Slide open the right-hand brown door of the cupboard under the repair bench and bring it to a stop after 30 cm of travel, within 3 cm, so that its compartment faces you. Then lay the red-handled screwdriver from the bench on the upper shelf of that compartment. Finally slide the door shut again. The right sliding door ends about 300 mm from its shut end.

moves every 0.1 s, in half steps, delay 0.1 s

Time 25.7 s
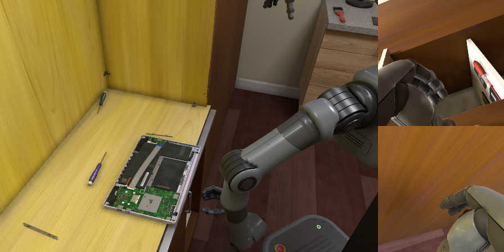C539 R585605544500600501450499587096t517487622i529606624m506607625r482607621e679588544 L528757451407528524478510403035t517479624i526428625m506428625r485428621e542662403

L474488481489514517500
L464492493492510512500
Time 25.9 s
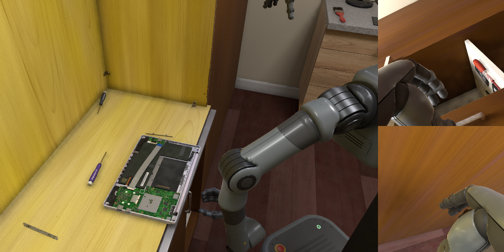C539 R585605544500600501450499586096t517487622i529606624m506607625r482607621e679588544 L526756448407522529471504404035t517479624i526428625m506428625r485428621e541660402

L464496502
L478498503
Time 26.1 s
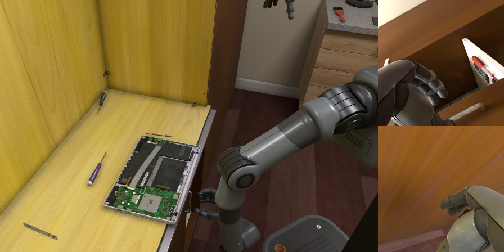C539 R585605544500600501450499586096t517487622i529606624m506607625r482607621e679588544 L521755448407520531468500405035t517479624i526428625m506428625r485428621e540658402

L492500502500500500500
hold
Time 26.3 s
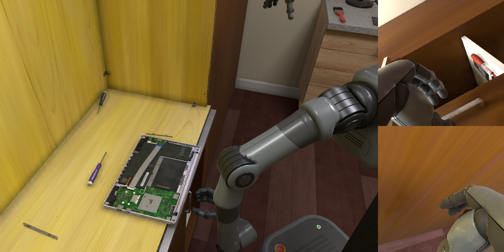C539 R585605544500600501450499587096t517487622i529606624m506607625r482607621e679588544 L520755448407520531468500405035t517479624i526428625m506428625r485428621e540657402

hold
L490500502t500496500i500503500m500503500r500504500
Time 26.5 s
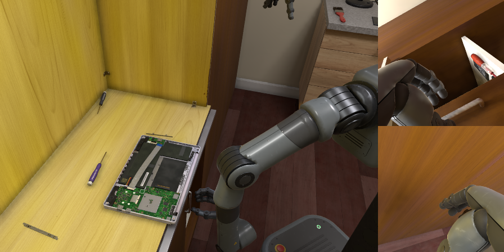C539 R585605544500600501450499587096t517487622i529606624m506607625r482607621e679588544 L520755448407520532468500405035t517479624i526428625m506428625r485428621e540657402

L480500504t500494500i500505500m500505500r501506500e496498509
L480498504t500494500m500505500
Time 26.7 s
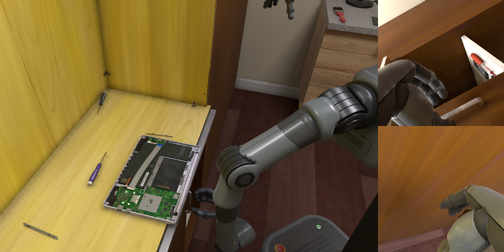C539 R585605544500600501450499587096t517487622i529606624m506607625r482607621e679588544 L518755448407519531468500405029t517476624i526430625m506431625r485431621e539657403

L485500505t500495500i500505500m500505500r501506500
L489500504t500495500i500505500m500505500r501506500
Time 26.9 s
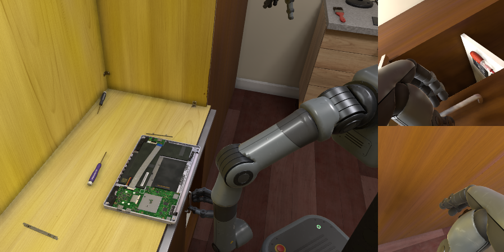C539 R585605544500600501450499587096t517487622i529606624m506607625r482607621e679588544 L516755449407520531468500405025t517473624i525432625m506433625r486433621e539657403

Lt500495500i500505500m500505500r501506499
L498500500t500495500i500505500m500505500r501506499
